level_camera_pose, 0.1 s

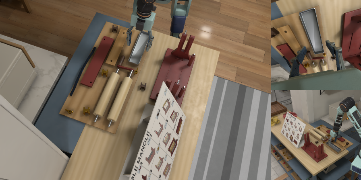R 72 1031 711, -6 98 -20, 95 -1 -32, 84. Base. Camera 1108, 5 91 41, 100 -5 0
R518758428494598480595499468084 B500500500

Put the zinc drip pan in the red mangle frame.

R518762427494598480595499468074
